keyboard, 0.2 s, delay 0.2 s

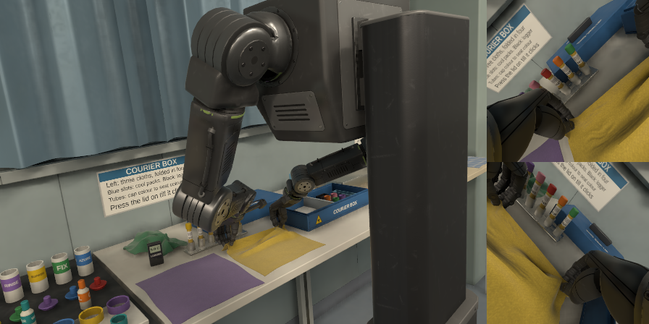R 78 450 1148, -1 100 2, -69 -2 72, 0, tips 13 37 102, 16 49 105, 4 48 105, -11 44 102, -23 46 92. L -83 446 1044, -1 100 3, 56 3 -83, 0, tips 11 -39 102, 16 -48 105, 2 -48 104, -10 -44 102, -23 -45 92. Base. Camera 473, -2 19 98, 99 10 0

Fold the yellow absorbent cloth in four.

R> d3 r9 s3 i1 j1 L> d3 r11 s4 i2 j1 index 0 1 0 middle 1 1 0
